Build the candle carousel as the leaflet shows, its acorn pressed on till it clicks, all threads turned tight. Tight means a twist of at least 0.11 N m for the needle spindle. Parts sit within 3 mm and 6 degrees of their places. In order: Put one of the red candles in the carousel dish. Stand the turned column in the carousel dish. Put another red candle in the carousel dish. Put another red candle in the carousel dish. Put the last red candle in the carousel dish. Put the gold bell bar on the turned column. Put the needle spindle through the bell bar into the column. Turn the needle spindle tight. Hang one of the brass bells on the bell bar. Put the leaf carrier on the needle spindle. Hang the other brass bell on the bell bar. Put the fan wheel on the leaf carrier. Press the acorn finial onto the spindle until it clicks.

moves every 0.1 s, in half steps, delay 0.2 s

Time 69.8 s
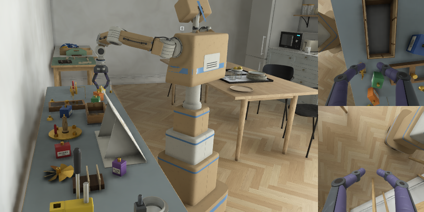C519 R551633855500600500468500405026t500478646i500521646e599543838 L409626708500600500403500475026t500522646i500479647e442541665

B539504485
B541505485
B543505484
B544505483
B546505482
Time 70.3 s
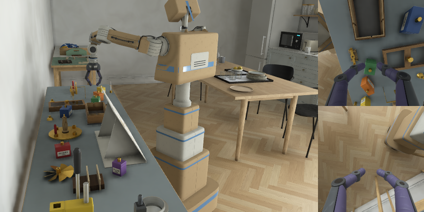C519 R541632868500600500462500408026t500478646i500521646e588543850 L391626730500600500402500481026t500522646i500479647e419541687

B547505482
B548505482
B548506482
B548506481
B547505482
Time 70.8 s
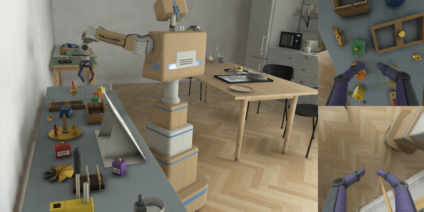C519 R532632882500600500457500410026t500478646i500521646e579543859 L374626753500600500401500486026t500522646i500479647e402541705

B548505482
B546505482
B547505482
B544505483
B543505484
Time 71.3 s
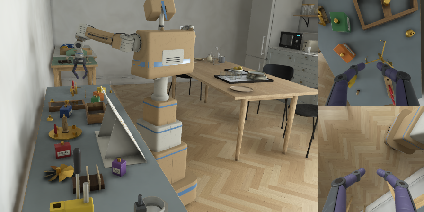C519 R522633899500600500450500413026t500478646i500521646e566542875 L355626782500600500400500494026t500522646i500479647e378540735

B542505484
B539505485
B537504485
B535504487
B532504488
